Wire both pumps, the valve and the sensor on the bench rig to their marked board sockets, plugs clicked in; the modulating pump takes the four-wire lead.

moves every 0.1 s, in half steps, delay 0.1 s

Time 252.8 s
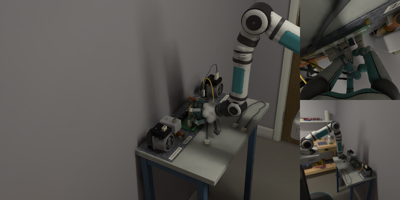C531 R535733600430548552451414513039t500528600i515501643m516522608r484523608l482495644e592602560

hold
R503504502
R504506500
R507508499
R507508499
hold
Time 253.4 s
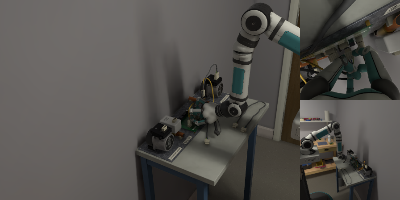C531 R535734600429548553451414513039t500528600i515501643m516522608r484523608l482496644e591603560

R506506501
R509506500
R510506499
R510506499
R508504498
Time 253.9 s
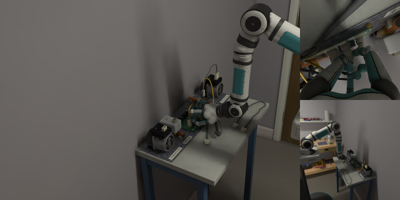C531 R536734600429548552451414513039t500528600i516501643m516522608r484523608l482494644e591603560

R508502498
R508502498
hold
hold
hold
